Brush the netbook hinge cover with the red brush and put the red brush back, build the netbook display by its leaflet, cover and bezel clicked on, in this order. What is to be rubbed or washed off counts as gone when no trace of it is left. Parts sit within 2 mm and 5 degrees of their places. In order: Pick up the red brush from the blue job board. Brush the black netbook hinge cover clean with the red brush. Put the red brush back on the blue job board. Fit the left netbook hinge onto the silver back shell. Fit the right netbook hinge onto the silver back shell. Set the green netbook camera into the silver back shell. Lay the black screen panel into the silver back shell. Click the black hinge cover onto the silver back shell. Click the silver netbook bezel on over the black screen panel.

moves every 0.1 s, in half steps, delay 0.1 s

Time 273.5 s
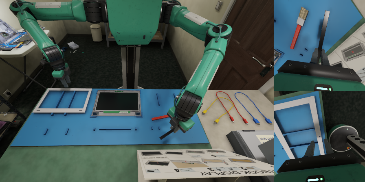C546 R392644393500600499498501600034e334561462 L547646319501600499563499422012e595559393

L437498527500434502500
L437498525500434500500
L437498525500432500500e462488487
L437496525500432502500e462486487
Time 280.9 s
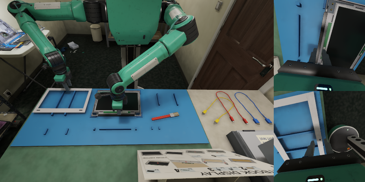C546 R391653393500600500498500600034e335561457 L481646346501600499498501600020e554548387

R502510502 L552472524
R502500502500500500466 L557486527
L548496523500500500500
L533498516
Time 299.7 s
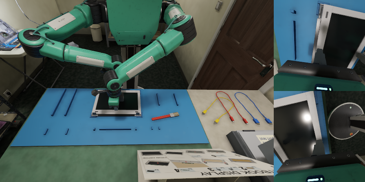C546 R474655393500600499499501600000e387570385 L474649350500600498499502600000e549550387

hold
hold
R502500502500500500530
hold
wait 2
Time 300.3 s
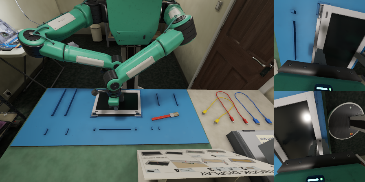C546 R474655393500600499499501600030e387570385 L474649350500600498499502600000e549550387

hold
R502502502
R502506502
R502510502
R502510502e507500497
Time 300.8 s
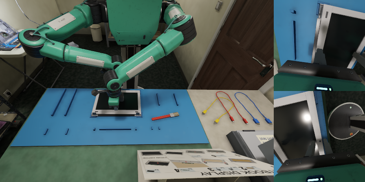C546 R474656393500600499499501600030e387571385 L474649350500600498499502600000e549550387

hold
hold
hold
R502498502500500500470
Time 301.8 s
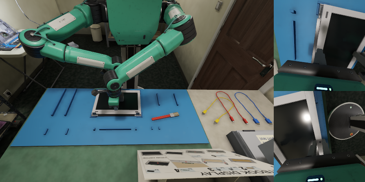C546 R474657393500600500499500600020e388570384 L474649350500600498499502600000e549550387

hold
hold
R502496502
hold
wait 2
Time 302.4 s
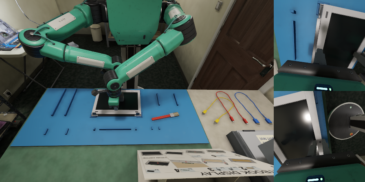C546 R474656393500600499499501600020e388570384 L474649350500600498499502600000e549550387

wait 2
R502502502 L503484503500500500530
R502504502500500500510 L505466503
R502504502 L517450506
R502498502 L530444511
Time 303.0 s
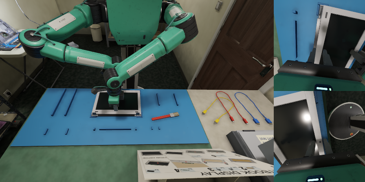C546 R474657393500600499499501600030e388570384 L475643350500600498499502600030e551546387

R502488502 L548448513
R502474502 L562454518
R494456499 L573454521
R483442494 L575456521
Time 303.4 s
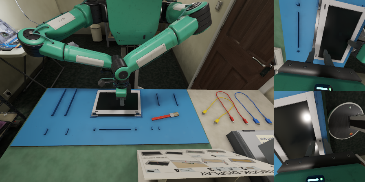C546 R473652393500600499499501600030e386567385 L487633353500600498499502600030e564536389

R469440491 L562464518
R458444488 L540476513
R448444484 L519488506
R441442480
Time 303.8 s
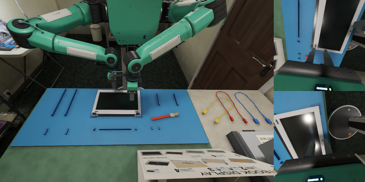C546 R465640390500600499499501600030e375560391 L497628355500600498499502600030e573531391

R441444480e442462546
R445448481e451462544
R460460487e463478535
R475472492
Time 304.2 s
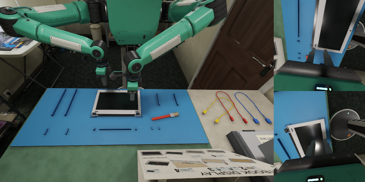C546 R453629386500600499499501600030e364553401 L496628355500600498499502600030e573532391

R490486498
hold
hold
hold
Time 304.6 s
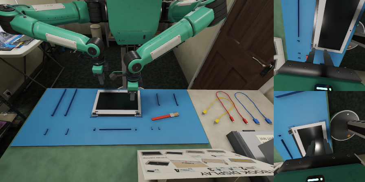C546 R452628385500600499499501600030e363552402 L497628355500600498499502600030e573532391

hold
hold
hold
hold
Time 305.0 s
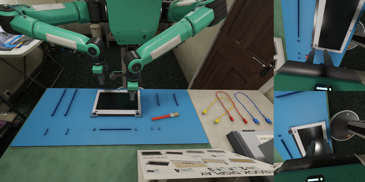C546 R451628385500600499499501600030e363552402 L497628355500600498499502600030e573532391

hold
hold
hold
hold
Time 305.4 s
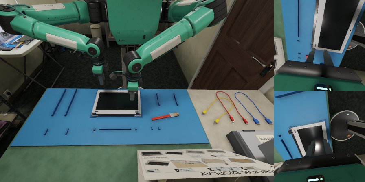C546 R451628385500600499499501600030e363552402 L497628355500600498499502600030e573532391

done
